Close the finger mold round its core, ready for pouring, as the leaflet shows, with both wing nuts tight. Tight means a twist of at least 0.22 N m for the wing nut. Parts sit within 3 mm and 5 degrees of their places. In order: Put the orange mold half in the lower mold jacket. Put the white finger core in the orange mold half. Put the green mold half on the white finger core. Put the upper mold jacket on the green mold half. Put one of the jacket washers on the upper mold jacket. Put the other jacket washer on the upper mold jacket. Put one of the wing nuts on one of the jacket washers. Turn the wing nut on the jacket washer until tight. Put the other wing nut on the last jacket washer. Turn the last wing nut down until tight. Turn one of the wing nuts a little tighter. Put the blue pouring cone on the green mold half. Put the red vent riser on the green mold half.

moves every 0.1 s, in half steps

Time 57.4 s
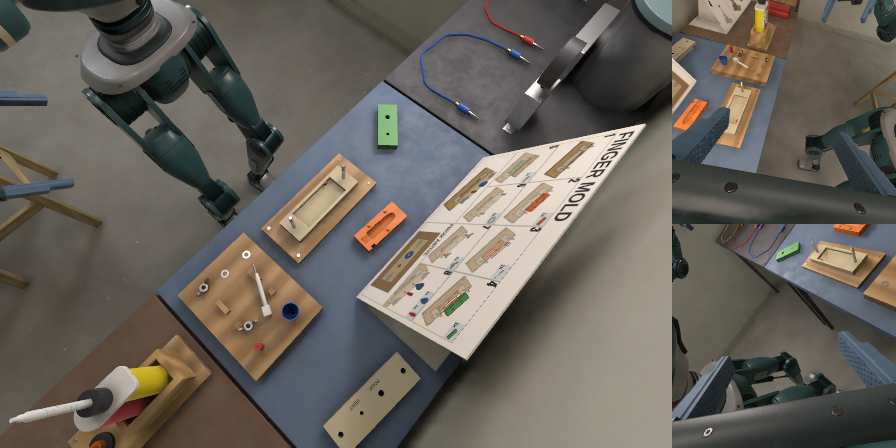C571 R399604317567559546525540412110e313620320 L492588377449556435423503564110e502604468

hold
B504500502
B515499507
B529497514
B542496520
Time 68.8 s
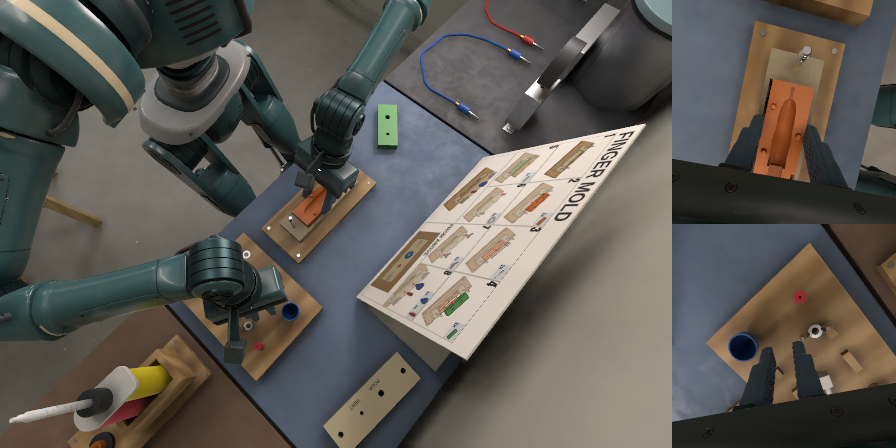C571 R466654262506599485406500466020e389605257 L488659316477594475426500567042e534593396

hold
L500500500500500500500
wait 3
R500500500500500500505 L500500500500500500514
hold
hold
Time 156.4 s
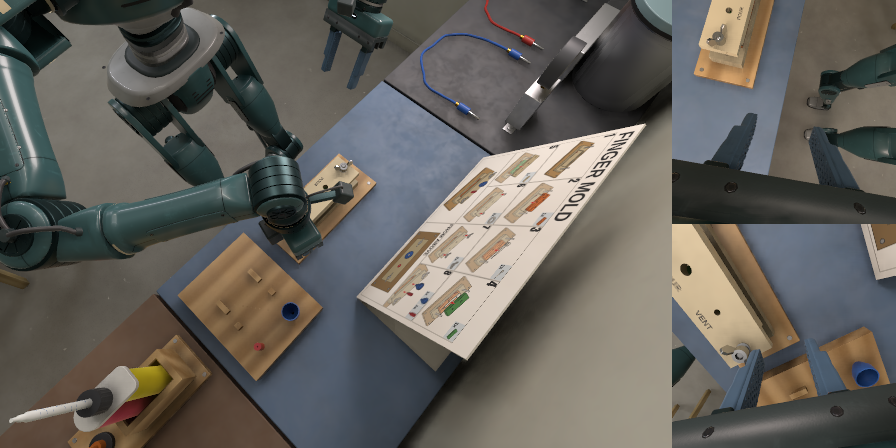C571 R480648292500600500554500416044e407601280 L499633371467587463425500567056e524583467

R463500504500490500500
R471500523499490502500
R480500534499490502500
R491502537500490500500
R508502538500490500500
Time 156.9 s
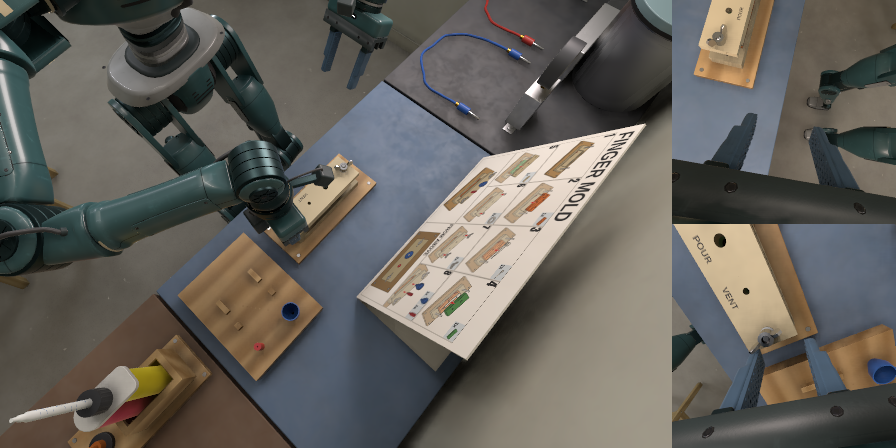C571 R475648299501600499562499421044e402601279 L499633371467587463425500567056e524583466

R526500534502490501500
R535500531502490501500
R539500524500490500500
R540500505500490500500
R537498488501490498500
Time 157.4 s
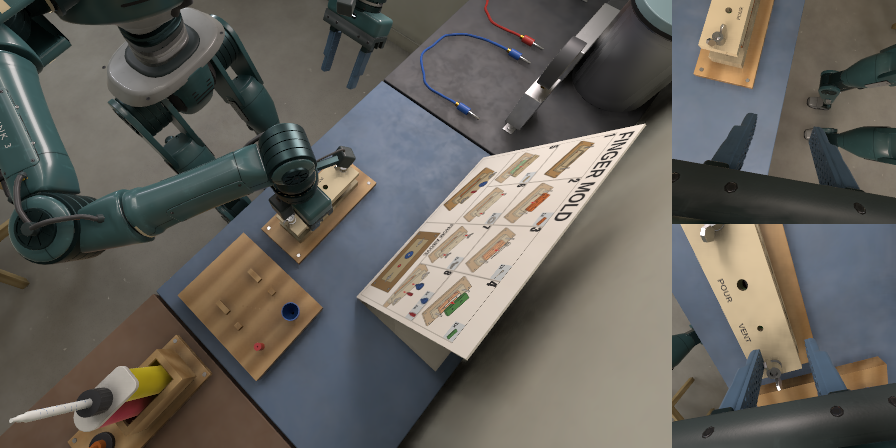C571 R484648304500600500569500428044e412602283 L499633371467587463425500566056e524583467

R528500475501490498500
R518500468501490498500
R499500466500492500500
R483500466500492500500
R474500468500490500500
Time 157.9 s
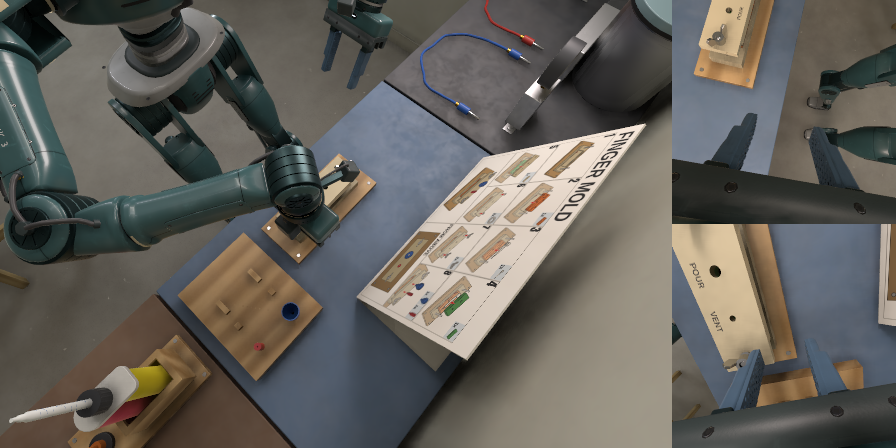C571 R485648296500600500575500434044e412600282 L499633371467587463425500567056e524583467

R470500475498490499500
R465500492500490500500
R466500511500490500500
R470500525500490500500
R481502532499490502500
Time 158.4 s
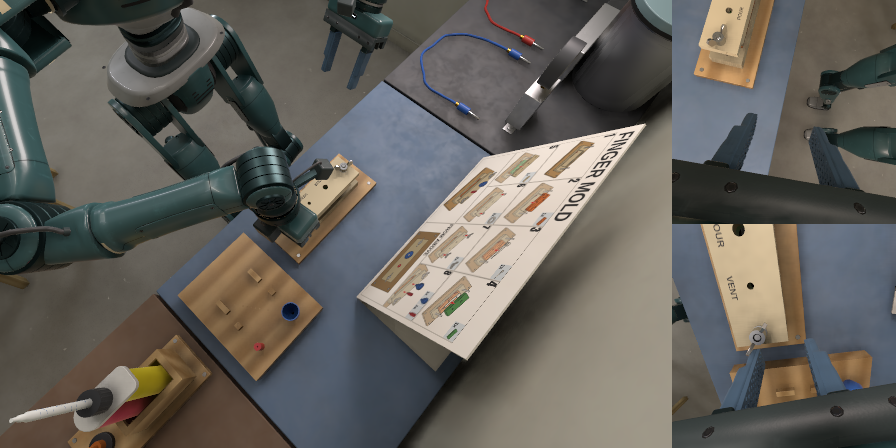C571 R477648297501600500581499442044e404600279 L499633371467587463425500567056e524583467

R497502539499488502500
R513500541500488500500
R524500540502490501500
R529500535502490501500
R534500518502490501500
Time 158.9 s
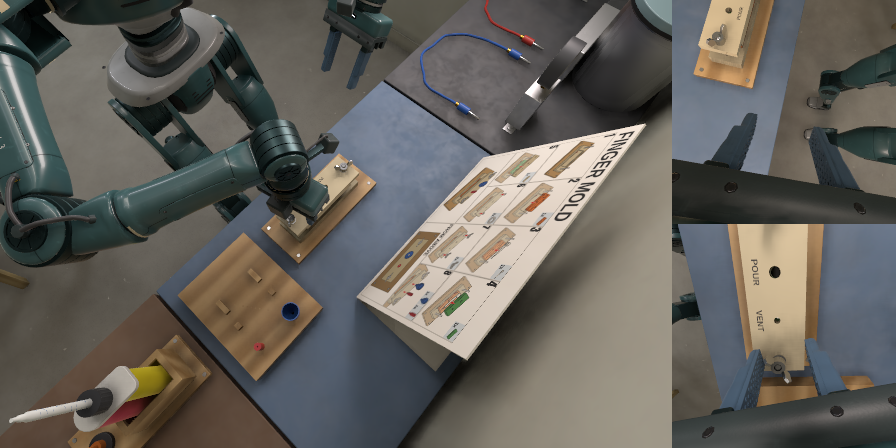C571 R482648306500600500587500450044e410601282 L499633371467587463425500566056e524583466

R537500500500492500500
R537500486501492498500
R527500477501490498500
R509500467501490498500
R494500463501490498500
